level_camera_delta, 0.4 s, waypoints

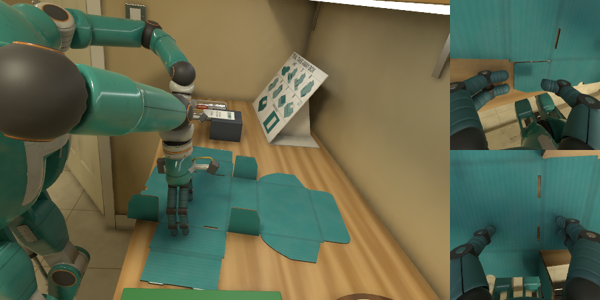R -40 447 544, 15 99 -2, -6 -1 -100, 100, tips 0 -59 145, 12 57 147, -12 61 145. L -98 445 803, -1 95 -30, -7 -30 -95, 46, tips 0 32 129, 12 -31 130, -12 -31 130. Base. Camera 466, 5 46 89, 99 -11 0

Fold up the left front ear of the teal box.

R500511498502500501497t500502501i500499500m500496502 L498518499500500501501i500500500m500500500 B500501500
